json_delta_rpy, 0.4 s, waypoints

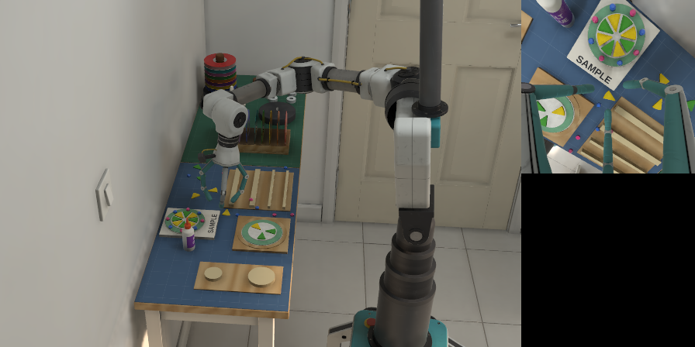R 570 -47 805, 10 10 -99, 22 -97 -8, 62, tips 0 -34 181, 34 19 194, -33 19 192. Base. Camera 109 1666 2099, 16 -81 -56, -98 -20 0

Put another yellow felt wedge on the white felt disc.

{"arm": {"position": {"x": -3.4, "y": -3.1, "z": -12.2}, "rotation": {"roll": -1.2, "pitch": 1.8, "yaw": -3.7}, "grip": 0.17, "thumb": {"thumb_x": 0.0, "thumb_y": 14.5, "thumb_z": -14.0}, "index": {"index_x": -15.5, "index_y": -9.3, "index_z": -26.2}, "middle": {"middle_x": 15.5, "middle_y": -8.6, "middle_z": -24.5}}}
